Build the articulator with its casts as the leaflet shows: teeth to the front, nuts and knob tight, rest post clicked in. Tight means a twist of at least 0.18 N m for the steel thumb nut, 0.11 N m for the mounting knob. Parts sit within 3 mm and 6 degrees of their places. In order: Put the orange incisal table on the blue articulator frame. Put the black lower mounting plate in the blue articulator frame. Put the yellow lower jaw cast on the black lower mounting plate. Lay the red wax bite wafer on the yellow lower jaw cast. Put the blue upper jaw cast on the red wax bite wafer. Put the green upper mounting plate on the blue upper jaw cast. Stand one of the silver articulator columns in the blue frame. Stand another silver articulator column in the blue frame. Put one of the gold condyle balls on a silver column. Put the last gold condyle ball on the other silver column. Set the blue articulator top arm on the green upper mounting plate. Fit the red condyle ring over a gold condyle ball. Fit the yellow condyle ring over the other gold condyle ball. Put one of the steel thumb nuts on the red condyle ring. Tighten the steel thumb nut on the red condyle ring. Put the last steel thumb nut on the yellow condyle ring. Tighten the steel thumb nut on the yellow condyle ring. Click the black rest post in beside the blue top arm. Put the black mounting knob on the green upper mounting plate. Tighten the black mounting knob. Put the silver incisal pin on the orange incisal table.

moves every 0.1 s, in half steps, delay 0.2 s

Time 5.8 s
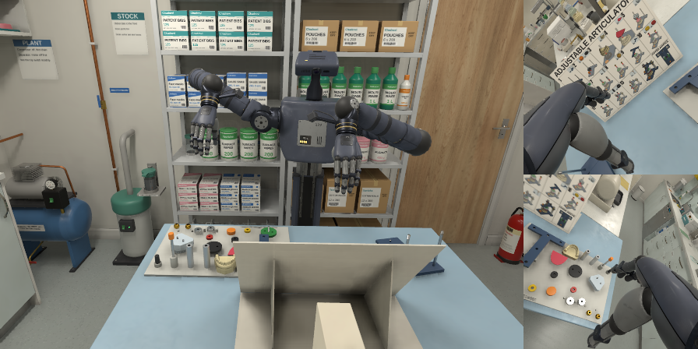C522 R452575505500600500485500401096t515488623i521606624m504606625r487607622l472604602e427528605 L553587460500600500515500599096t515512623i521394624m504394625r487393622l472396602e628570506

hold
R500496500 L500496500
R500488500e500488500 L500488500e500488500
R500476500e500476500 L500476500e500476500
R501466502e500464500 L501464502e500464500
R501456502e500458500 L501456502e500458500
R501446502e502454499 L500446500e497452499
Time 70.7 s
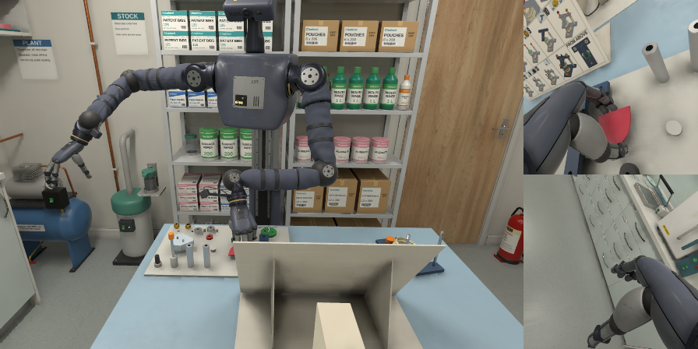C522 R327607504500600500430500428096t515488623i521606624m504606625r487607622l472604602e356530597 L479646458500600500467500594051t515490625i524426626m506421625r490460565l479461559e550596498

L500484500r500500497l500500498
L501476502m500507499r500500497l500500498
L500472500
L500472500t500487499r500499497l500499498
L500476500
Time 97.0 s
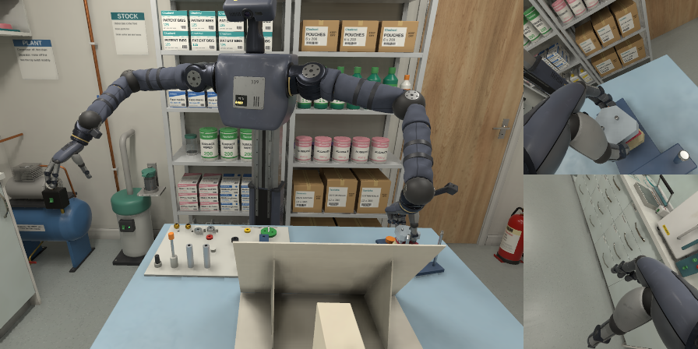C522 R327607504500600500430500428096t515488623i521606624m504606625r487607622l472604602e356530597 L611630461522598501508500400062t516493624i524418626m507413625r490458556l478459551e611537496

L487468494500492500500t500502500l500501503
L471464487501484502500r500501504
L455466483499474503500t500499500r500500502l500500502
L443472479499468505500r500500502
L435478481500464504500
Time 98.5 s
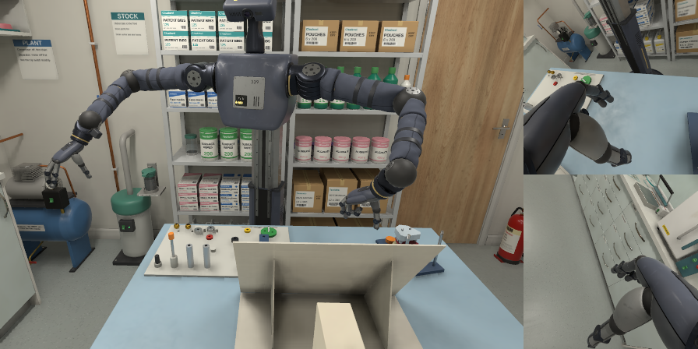C522 R327607504500600500430500428096t515488623i521606624m504606625r487607622l472604602e356530597 L570617456509599510572500431081t515501625i524405626m507405625r490460566l479461559e611535494

L421508527495462503500
L418510531495462503500
L417514536495462503500
L416516539495462503500
L415518545494462501500
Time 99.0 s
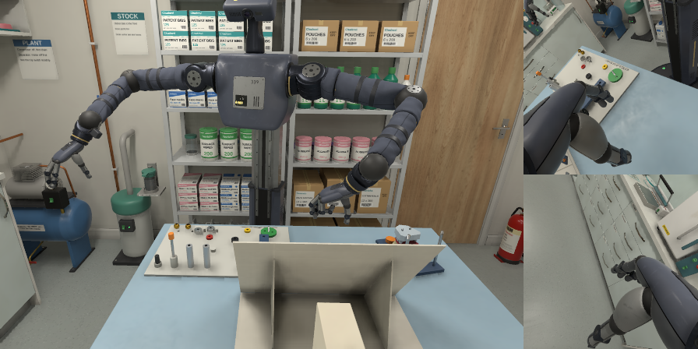C522 R327607504500600500430500428096t515488623i521606624m504606625r487607622l472604602e356530597 L549618463503600508592500460081t515501625i524405626m507405625r490460566l479461559e613534497

L414520547494464501500
L420522549495468503500
L427522545495470503500
L432524546496470500500
L434528545497472502500
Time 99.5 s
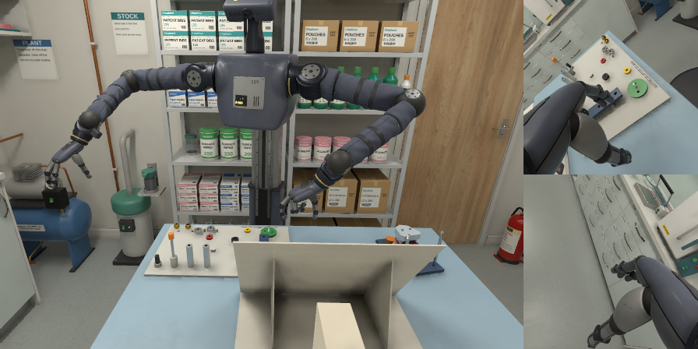C522 R327607504500600500430500428096t515488623i521606624m504606625r487607622l472604602e356530597 L526623474500600505600500492081t515501625i524405626m507405625r490460566l479461559e612537497

L435532547497474502500e476570498
L440538544496476500500e474588516
L446546538496478500500e471594525
L462546526497484499500
L482538513498490501500
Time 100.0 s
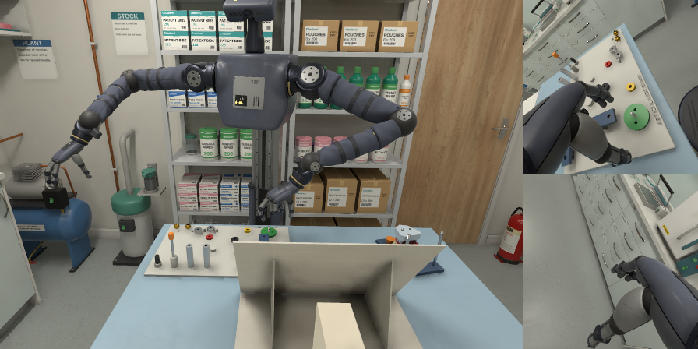C522 R327607504500600500430500428096t515488623i521606624m504606625r487607622l472604602e356530597 L509632486499600501599501517081t515501625i524405626m507405625r490460566l479461559e607553496

L495524503
hold
hold
hold
hold
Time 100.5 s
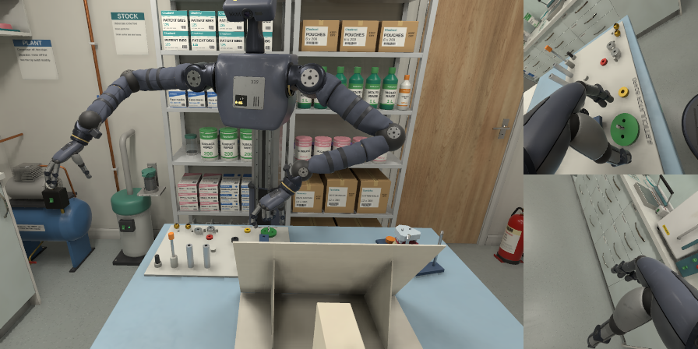C522 R327607504500600500430500428096t515488623i521606624m504606625r487607622l472604602e356530597 L503640490498600500597502525081t515501625i524405626m507405625r490460566l479461559e603564500

Le501506509
Le503516524
Le503524536
Le501528539
Le500528542
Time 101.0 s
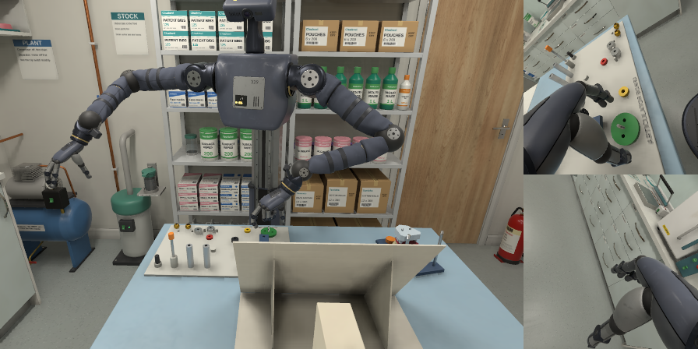C522 R327607504500600500430500428096t515488623i521606624m504606625r487607622l472604602e356530597 L504640490498600500597502525081t515501625i524405626m507405625r490460566l479461559e603565502

Le496528544
Le494530548
Le491532550
Le490530546
hold
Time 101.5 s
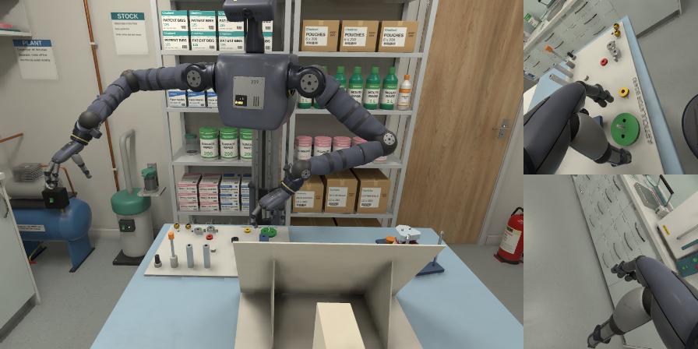C522 R327607504500600500430500428096t515488623i521606624m504606625r487607622l472604602e356530597 L504640490498600500597502525081t515501625i524405626m507405625r490460566l479461559e603573513

hold
L500500500
hold
hold
L500512500499500498500t500495500i500504500m500505500
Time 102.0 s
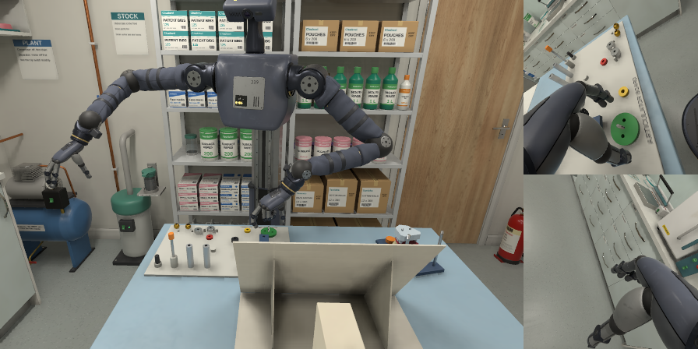C522 R327607504500600500430500428096t515488623i521606624m504606625r487607622l472604602e356530597 L504640490498600500597502525081t515501625i524405626m507405625r490460566l479461559e602576519

L500524500
L500530500i500504500m500505500
L500528500t499496500i500504500m500505500
L500524500t499496500i500504500m500505500
L500516500t500496500i500504500m500505500
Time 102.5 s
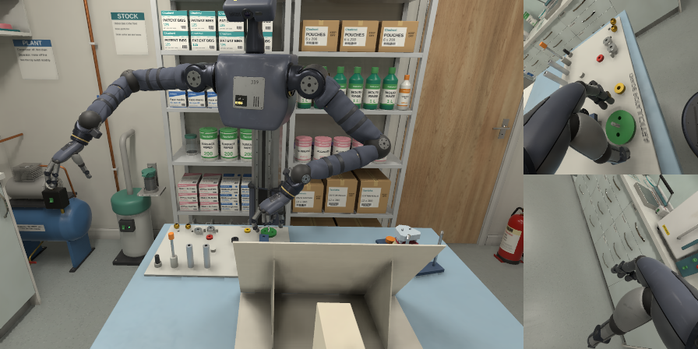C522 R327607504500600500430500428096t515488623i521606624m504606625r487607622l472604602e356530597 L504644490499600500597501525072t516497625i524409626m507410625r490460566l479461559e601578520

L500510500t500496500i500504500m500505500
Lt500496500i500504500m500505500
L500504500t500496500i500504500m500505500
Lt500496500i500504500m500505500
Li500505500m500505500
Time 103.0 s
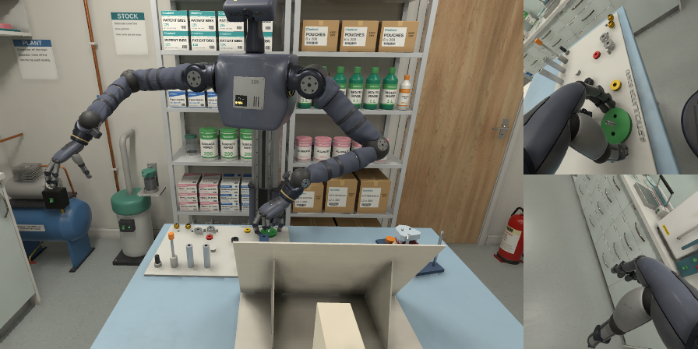C522 R327607504500600500430500428096t515488623i521606624m504606625r487607622l472604602e356530597 L503648490499600500597501525060t515492624i524416626m507419625r490460566l479461559e600579520

L502502499500500500500t500495500i500505500m500505500
Lt501500500i500505500m500501500
Li500505500
Lt500499500i500501500
Lt500493500i500501499m500503499r500500499
Lt500490500i499503499m500504499r500500497l501499498
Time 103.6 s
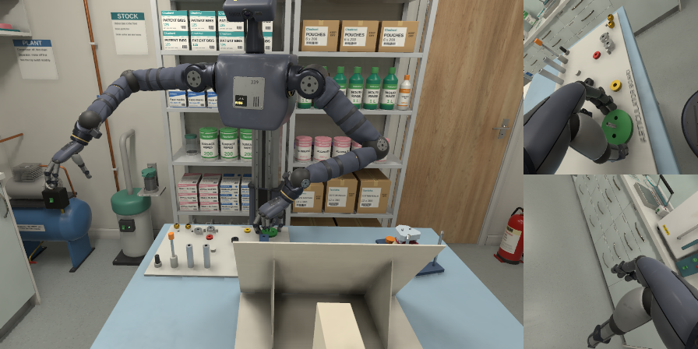C522 R327607504500600500430500428096t515488623i521606624m504606625r487607622l472604602e356530597 L503648490499600500597501525055t515493624i524423626m507422625r490460566l479461559e600579520

hold
L500498500r500500497l501500497
L499494498500500500500r500500497l500500498
L499486498r500500497l500500498
L500476500r500500497l500500498
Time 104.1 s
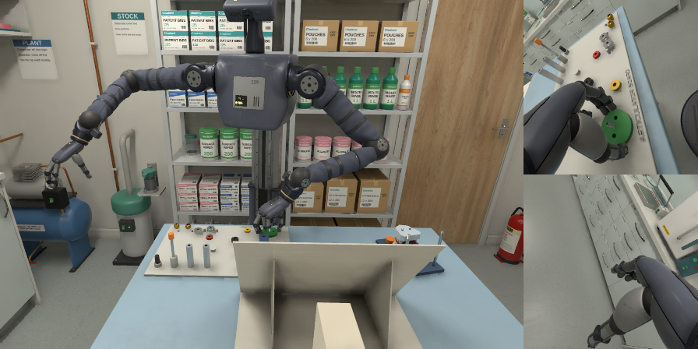C522 R327607504500600500430500428096t515488623i521606624m504606625r487607622l472604602e356530597 L504647490500600500597501525053t515491625i523423625m507423625r490460563l479461556e600579520

L500470500
L500470500r500499498l500499498
L500476500
L500484500
L500492500r500499499l500499499
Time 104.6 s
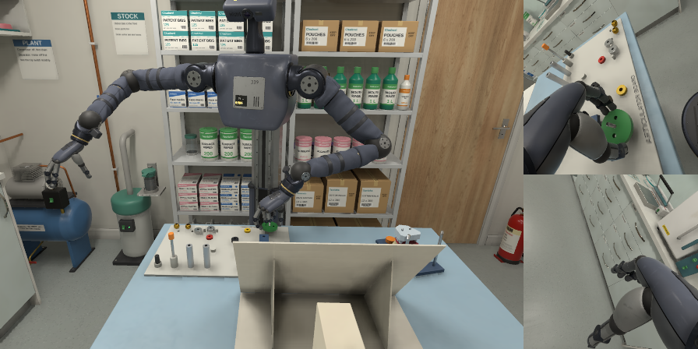C522 R327607504500600500430500428096t515488623i521606624m504606625r487607622l472604602e356530597 L503641490499600500597501525053t515491625i523423625m507423625r490459559l479460553e601577519

hold
hold
hold
L507486496
L514472489500498500500
L532462476500496500500
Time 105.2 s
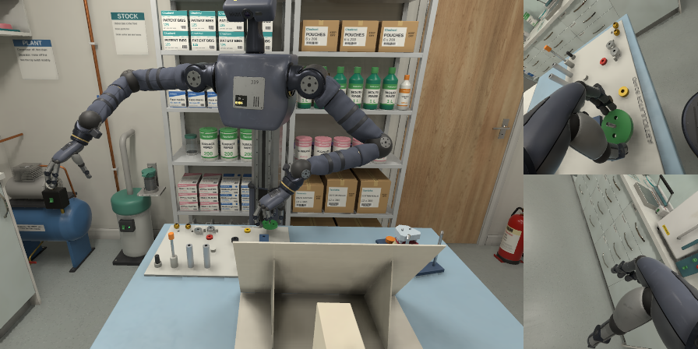C522 R327607504500600500430500428096t515488623i521606624m504606625r487607622l472604602e356530597 L503639490500600500597501525053t515491625i523423625m507423625r490458558l478459552e602577519

L550462463500494500500
L567462452500492500500
L580464447500490500500
L585468444500490500500
L588472444502490499500
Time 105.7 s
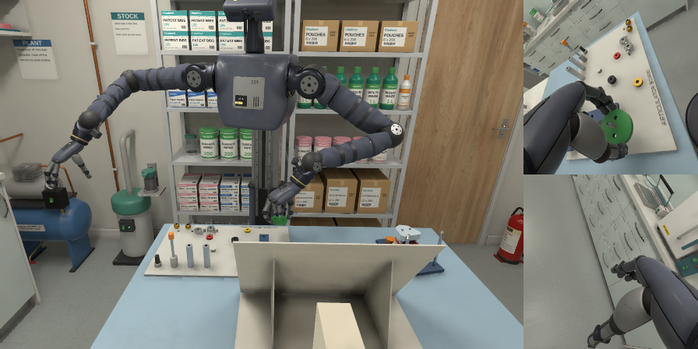C522 R327607504500600500430500428096t515488623i521606624m504606625r487607622l472604602e356530597 L513630482499600500596501529053t515491625i523423625m507423625r490458558l478459552e610563514

L592474447502488499500
L590476452500488500500
L577482460499490498500
L564486470499492498500
L555490476500492500500t499492499i500503500
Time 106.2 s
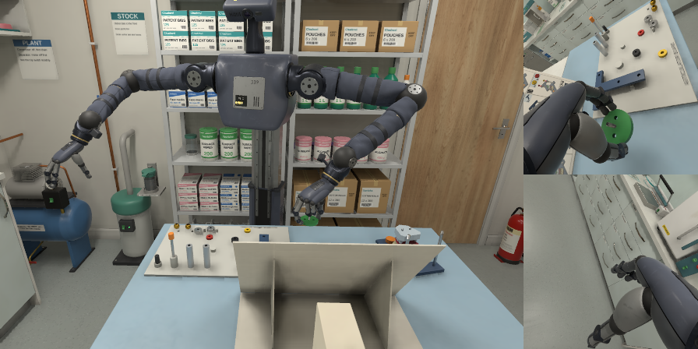C522 R327607504500600500430500428096t515488623i521606624m504606625r487607622l472604602e356530597 L537623468499600500592500538053t515491625i523423625m507423625r490458558l478459552e618530507

L558490476500492500500
L561490477500492500500
L564488478499492498500
L566488481500490500500
L580488482502488499500
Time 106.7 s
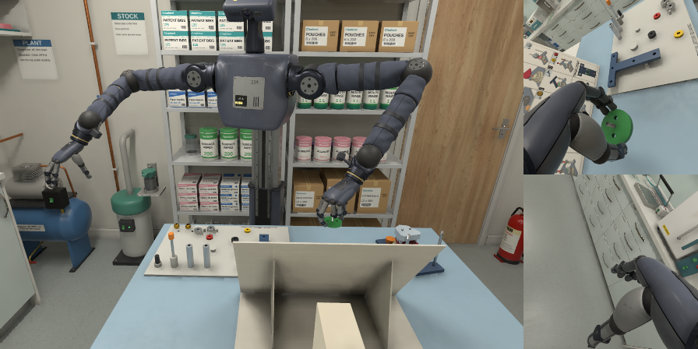C522 R327607504500600500430500428096t515488623i521606624m504606625r487607622l472604602e356530597 L553620460500600500589500545053t514491624i524423625m507423625r490458558l478459552e617514505

L594486481500486500500
L603488484500486500500
L607490491500486500500e512498547
L608494500499484498500e513508553
L607496507499484498500t501492500i500504500m499505499e511510549
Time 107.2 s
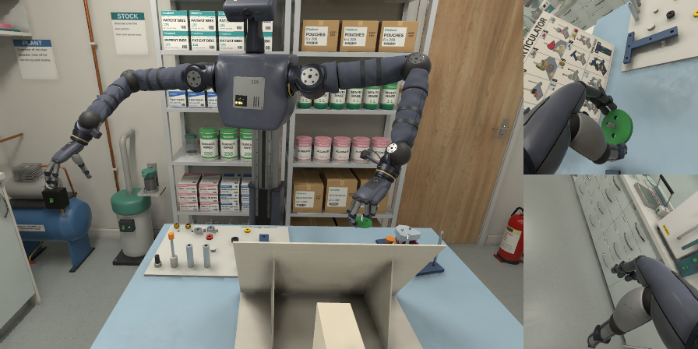C522 R327607504500600500430500428096t515488623i521606624m504606625r487607622l472604602e356530597 L572617456500600499584500554053t514490624i524423625m507423625r490458558l478459552e619510514

L602502518502484499500e509512546
L592508521502484499500e508518544
L572516522500488500500e507524538
L554522519499492498500e505526527
L530524510e503524517
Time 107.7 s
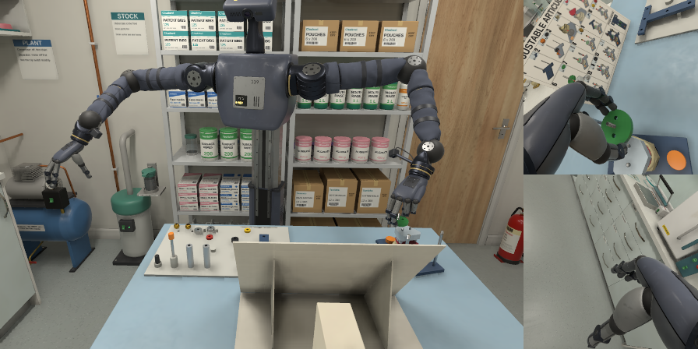C522 R327607504500600500430500428096t515488623i521606624m504606625r487607622l472604602e356530597 L600616457501600500576500566052t514491624i524423626m506423625r490458558l478459552e622513527

L512520504502498499500e502520503
L503514501e501512497
L500508500e501508497
hold
hold
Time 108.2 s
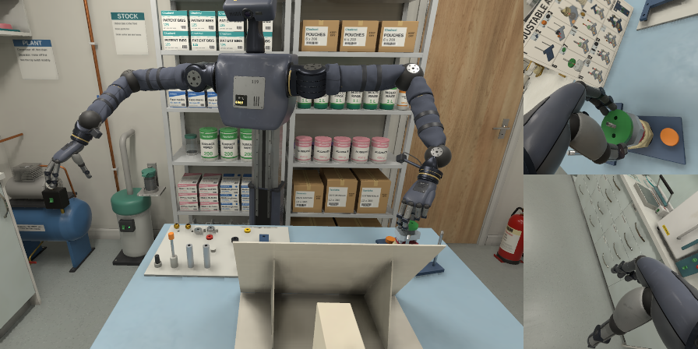C522 R327607504500600500430500428096t515488623i521606624m504606625r487607622l472604602e356530597 L610621460501600500572499570052t514491624i524424626m506423625r490458558l478459552e623519531

hold
hold
hold
L500502500500498504500
L498506501500496507500e501514506
L498506501
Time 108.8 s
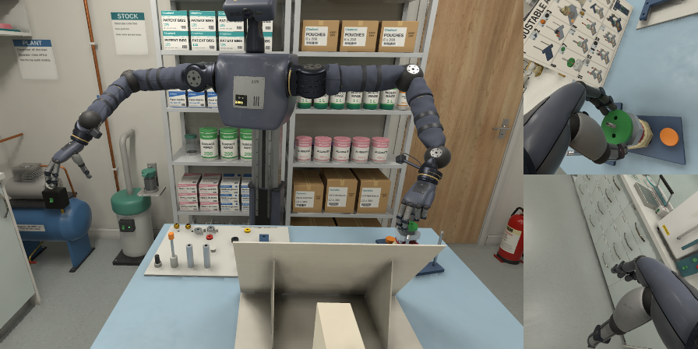C522 R327607504500600500430500428096t515488623i521606624m504606625r487607622l472604602e356530597 L610622460501600500572499570052t514491624i524424626m506423625r490458558l478459552e623519531

L501506502
L501506502
L500504500t502492500m500504499
L500504500
L500504500
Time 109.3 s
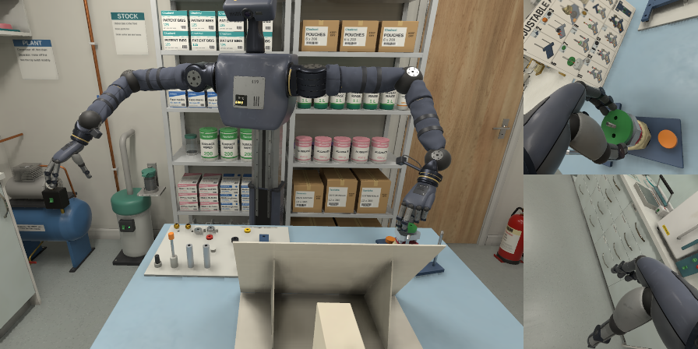C522 R327607504500600500430500428096t515488623i521606624m504606625r487607622l472604602e356530597 L610624460498600500571501571052t514491624i524424626m506423625r490458558l478459552e623521531

L498506501
L498508501
L500506500
hold
hold
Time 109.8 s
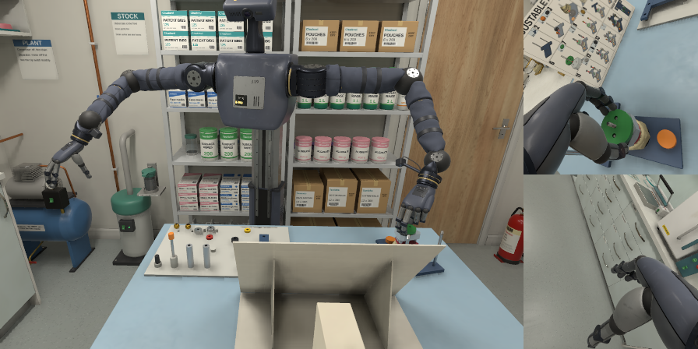C522 R327607504500600500430500428096t515488623i521606624m504606625r487607622l472604602e356530597 L610625460498600500571501571052t516491624i524423626m506423625r490458558l478459552e623522531

Lt499492500
hold
L500502500
hold
hold
Lt500494500i499503500m500502500
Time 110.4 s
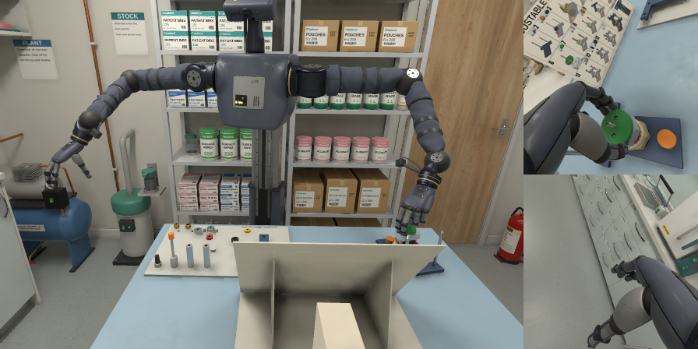C522 R327607504500600500430500428096t515488623i521606624m504606625r487607622l472604602e356530597 L610625460498600500571501571052t515491624i524423626m506423625r490458558l478459552e623522530

L502500499t500498500i500501500m500501500
L503498501t500501500i500499500m500499500
L501494502t500502500i500498500m500498500
L500484500t500503500i500496500m500497500
L499472498t500504500i500495500m500495500
L498460501t500503500i500491500m500492500r500501504l500501503
L499450503t500499500
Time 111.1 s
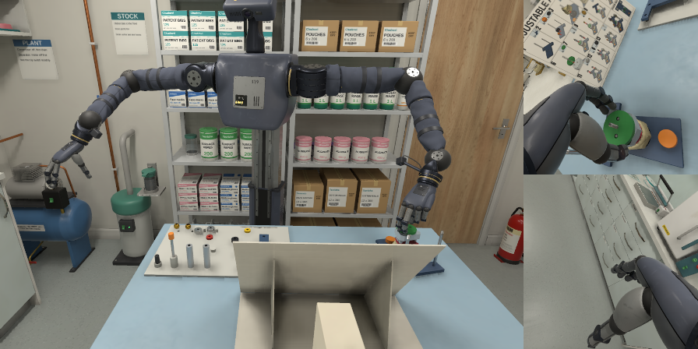C522 R327607504500600500430500428096t515488623i521606624m504606625r487607622l472604602e356530597 L610624460498600500571501571057t515493624i524421626m506421625r490458558l478459552e623522531

L500452500l500501503
L500464500r500500502l500500503
L499480498r500500502l500500502
Lr500500502l500500502
Lr500500502
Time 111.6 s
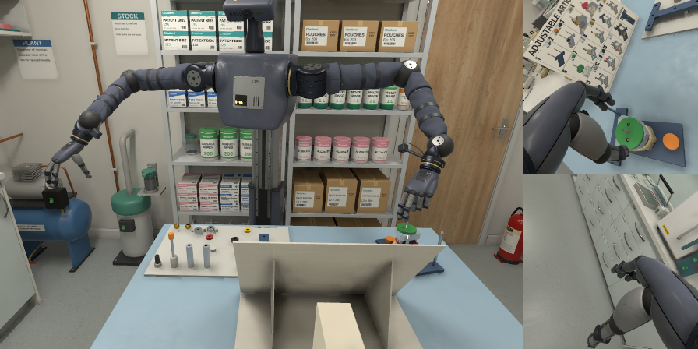C522 R327607504500600500430500428096t515488623i521606624m504606625r487607622l472604602e356530597 L610612460498600500571501571066t515494624i524412626m506413625r490459562l478460557e623516537

Lr500500502
Li500501500r500500502l501501502
L497500499
L487500494503504501500e500504493
L471500487507508503500e500506481
L453498480509512504500e500510469
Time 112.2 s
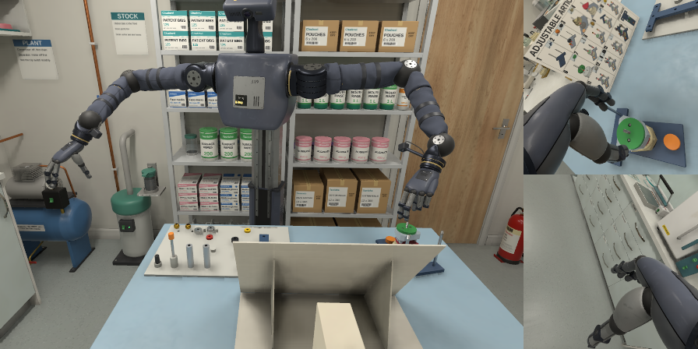C522 R327607504500600500430500428096t515488623i521606624m504606625r487607622l472604602e356530597 L610612460498600500571501571066t515494624i524413626m506413625r490459566l479461559e623516537

L438500475512516504500e499514461
L425500473516520504500
L414498470518522503500
L403498472521524499500
L395498473521526496500
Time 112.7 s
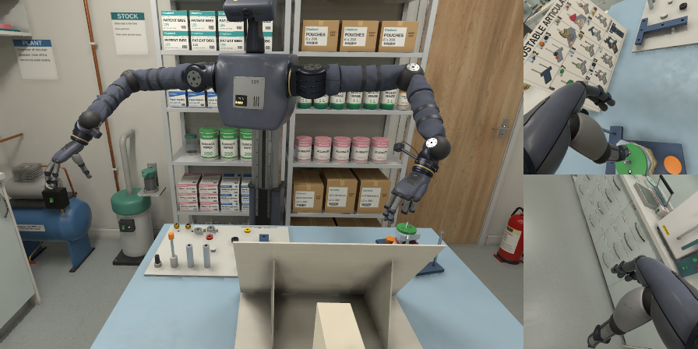C522 R327607504500600500430500428096t515488623i521606624m504606625r487607622l472604602e356530597 L596612455496599510579497561066t515494624i524413626m506413625r490459566l479461560e623519528

L389496476521526492500
L385494476521526488500
L382492478519524481500
L379490478514520477500
L378488476509516473500
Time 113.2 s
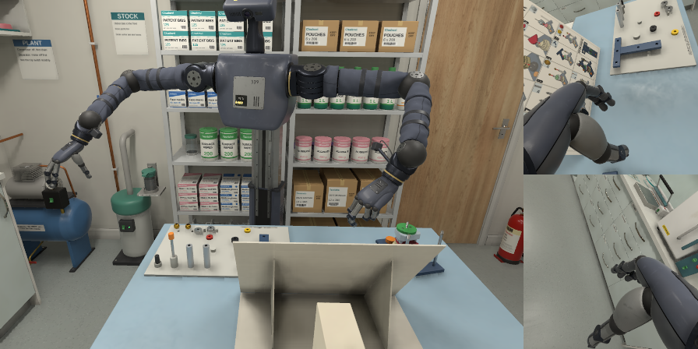C522 R327607504500600500430500428096t515488623i521606624m504606625r487607622l472604602e356530597 L572611450504596527589485542066t515494624i524413626m506413625r490459566l479461560e618525506

L375484475502512473500e435538408
L371478476495506473500e427542415
L369472477489498474500e419544421
L364464477482492478500e410540426
L364460480475488482500e407540435
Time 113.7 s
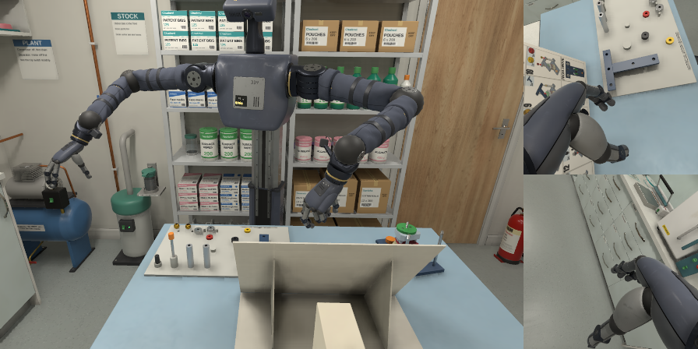C522 R327607504500600500430500428096t515488623i521606624m504606625r487607622l472604602e356530597 L537607444532589533587459526065t515494624i524413626m506413625r490459566l479461560e602535482

L364452484470482490500e403538444
L367446489468474498500e402538454
L370440495468470505500e403536463
L378434499471468510500e404530469
L385432504473468517500e407524477
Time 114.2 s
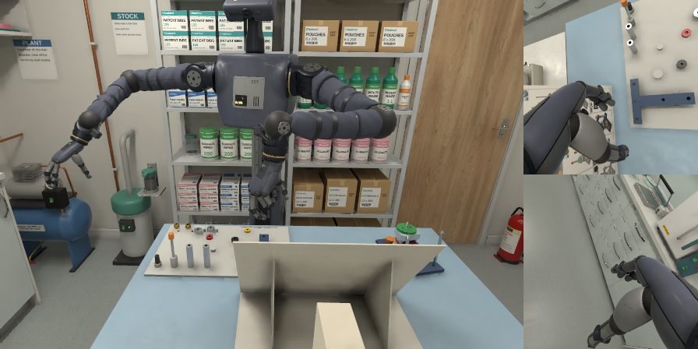C522 R327607504500600500430500428096t515488623i521606624m504606625r487607622l472604602e356530597 L501595438540590518577456547066t515494624i524413626m506413625r490459566l479461560e576546465

L397432508476466522500e413522485
L411434512480466524500e420520492
L424438513484468524500e427518495
L437444512488472523500e436514499
L449450512490476522500e447514502
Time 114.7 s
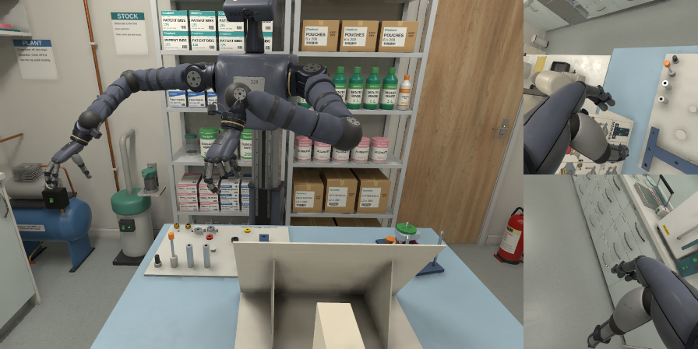C522 R327607504500600500430500428096t515488623i521606624m504606625r487607622l472604602e356530597 L471578439521598506562482577066t515494624i524413626m506413625r490459566l479461560e552552460

L460458511493480519500e457508503
L473470509495484515500e466504502
L483480506496488509500e478504502
L492490502
L498496501
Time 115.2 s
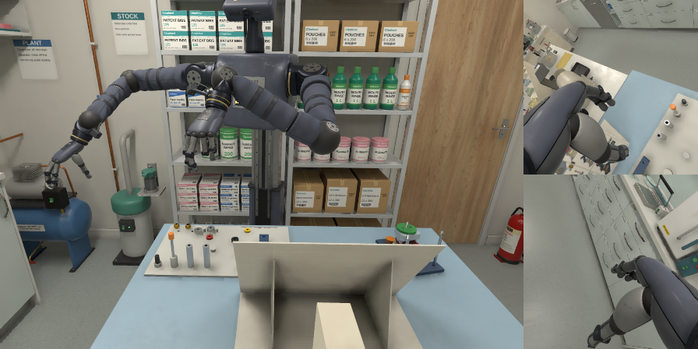C522 R327607504500600500430500428096t515488623i521606624m504606625r487607622l472604602e356530597 L457566442502600500546499589066t515494624i524413626m506413625r490459566l479461560e539555460

hold
hold
L500516500t500498500m500503500
L500536500501502502500t500489500i500509500m500511500
L500560500t500488500i500510500m500511500
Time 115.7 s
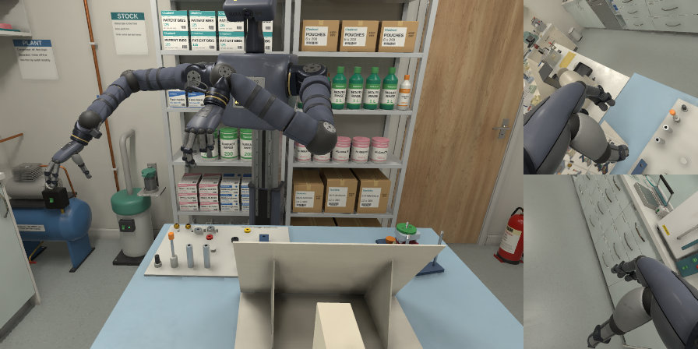C522 R327607504500600500430500428096t515488623i521606624m504606625r487607622l472604602e356530597 L456564442500600500543500590065t515494624i524413626m506413625r490459566l479461560e537555460

L502578499500504500500t500496500i500509500m500505500
L502596499500504500500t500497500m500503500
L500608500500504500500
L501612502500504500500t501493499i499504499m500505499r500500498l500500498
L501612502500506500500t500499500i500501500m500501500r500501500l500500499e528540527
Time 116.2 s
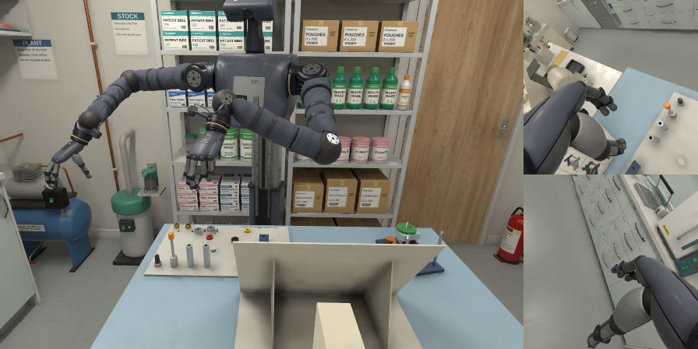C522 R327607504500600500430500428096t515488623i521606624m504606625r487607622l472604602e356530597 L456584442500600500546500589044t515484625i524424626m506424625r490459566l479461560e542564465

L500612500m500499500l500500501e524536528
L500610500499504503500r500500501l500500501e518534529
L500600500499504503500
L501586502500504500500
L500562500
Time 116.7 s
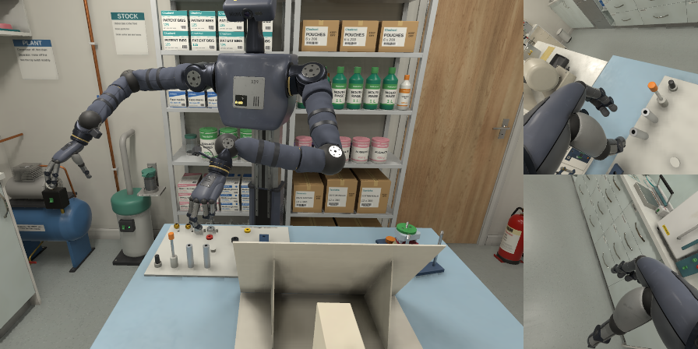C522 R327607504500600500430500428096t515488623i521606624m504606625r487607622l472604602e356530597 L456614442500600501550500587042t515482625i524425626m506425625r490460566l479461560e548575472

L500540500
L500518500
hold
L500500500
hold
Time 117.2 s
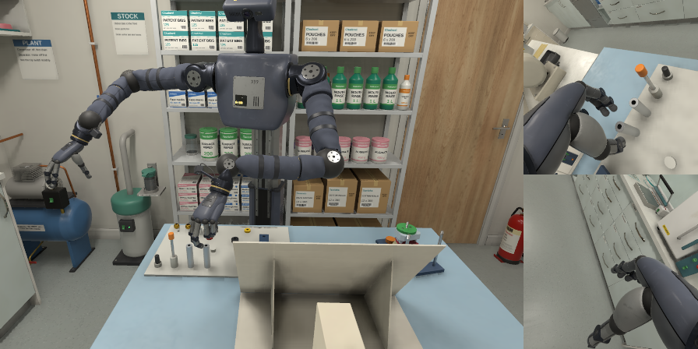C522 R327607504500600500430500428096t515488623i521606624m504606625r487607622l472604602e356530597 L456626443500600501551499586042t515482625i524425626m506425625r490460566l479461560e549579477

hold
L500498500e498516515
Le492536533
L501500502500502500500e488544545
Le482544548
Le477540551
Le479534546
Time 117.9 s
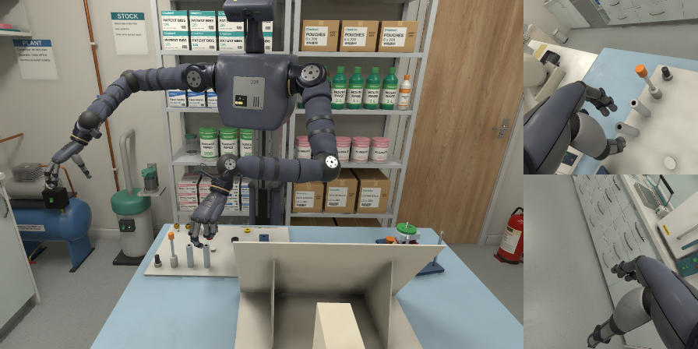C522 R327607504500600500430500428096t515488623i521606624m504606625r487607622l472604602e356530597 L456626443500600501551499586042t515482625i524425626m506425625r490460566l479461560e547585482

hold
hold
hold
hold
L500512500t500494500i500507500m500505500
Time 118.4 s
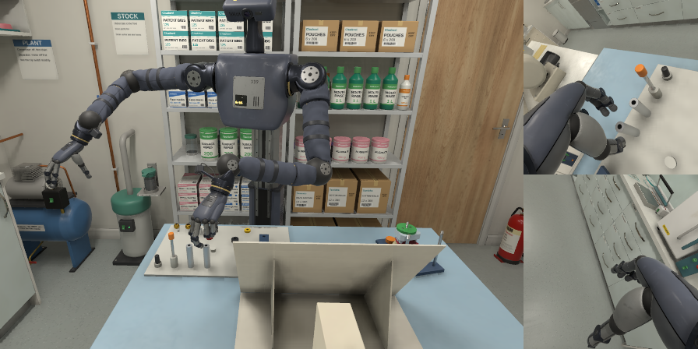C522 R327607504500600500430500428096t515488623i521606624m504606625r487607622l472604602e356530597 L456626443500600501552500586042t515482625i524425626m506425625r490460566l479461560e544592491

L502524499
L503530501498498501500t500494500i500507499m500505500
L502528499t500495500i500507499m500505500
L500524500t500495500i500506500m500505500
L500516500t500495500m500505500
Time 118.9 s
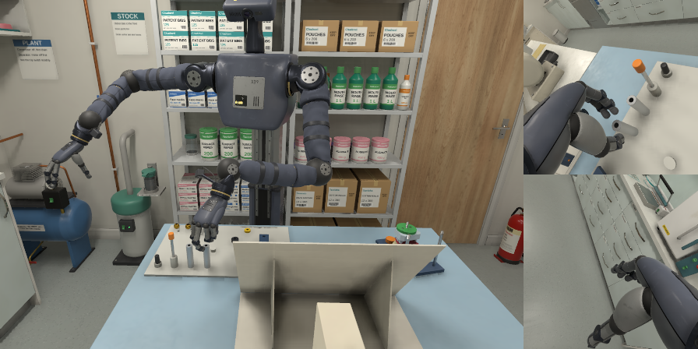C522 R327607504500600500430500428096t515488623i521606624m504606625r487607622l472604602e356530597 L456630442500600500551500586030t515476625i524432626m506430625r490460566l479461560e544593492

L500510500t500495500i500505500m500505500
L500506500t500495500i500506500m500505500
Lt500495500i500506500m500505500
Lt500494500i500506500m500505500
Lt500498499i499502499m500501499
